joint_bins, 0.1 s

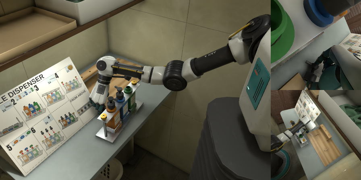R joints 40 16 54 41 -86 -97, 570 -313 29, 19 -17 -97, 13 98 -14, 26, tips 15 18 124, 15 74 126, 7 44 66, -10 40 58, -21 40 53. Torso joints 450. Base. Camera 339 487 808, 6 -77 -63, -100 -8 0

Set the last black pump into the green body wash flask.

127 131 134 132 124 131 29 128 128 128 128 128 128 128 128 128 128 128 128 128 128 128 128 128 128 128
